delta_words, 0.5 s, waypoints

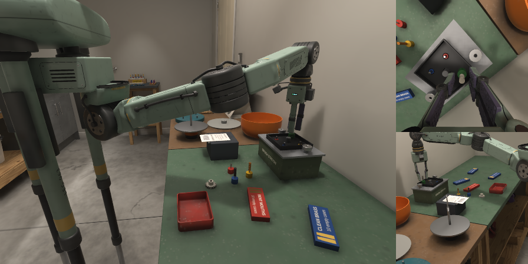R 340 237 689, 0 100 0, 63 0 78, 31. Base. Camera 382, -1 35 94, 100 2 0

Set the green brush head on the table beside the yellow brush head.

R down 16 tipaway 0 close 31 B500500500
